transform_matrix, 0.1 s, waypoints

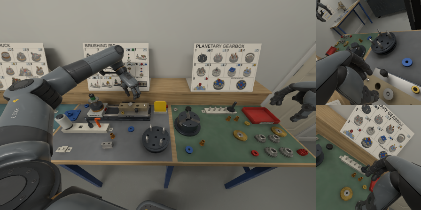R 500 -340 1143, 0 0 -100, 99 17 0, 62, tips 17 7 124, 27 86 125, 6 86 125, -13 40 67. L 585 306 1013, 1 0 -100, 28 96 0, 38, tips 19 -20 124, 26 -74 125, 6 -74 124, -13 -42 61. Base. Head 15 42. Camera 131 22 1400, 72 19 -67, 26 -97 0
right matrix: -0.170 0.985 -0.004 0.500 0.985 0.170 0.001 -0.340 0.001 -0.004 -1.000 1.143; gripper: 0.062; thumb: 0.017 0.007 0.124; index: 0.027 0.086 0.125; middle: 0.006 0.086 0.125; ring: -0.013 0.040 0.067
left matrix: -0.959 0.285 0.007 0.585 0.285 0.959 0.001 0.306 -0.007 0.003 -1.000 1.013; gripper: 0.038; thumb: 0.019 -0.020 0.124; index: 0.026 -0.074 0.125; middle: 0.006 -0.074 0.124; ring: -0.013 -0.042 0.061
base: 0.000 0.000 0.000
head: 0.262 0.734

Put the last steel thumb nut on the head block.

right matrix: -0.163 0.987 -0.008 0.500 0.987 0.163 -0.002 -0.340 0.000 -0.008 -1.000 1.144; index: 0.027 0.087 0.125
left matrix: -1.000 0.026 0.004 0.598 0.026 1.000 -0.003 0.261 -0.004 -0.003 -1.000 1.017; gripper: 0.039; thumb: 0.017 -0.019 0.124; ring: -0.013 -0.041 0.065
head: 0.265 0.734
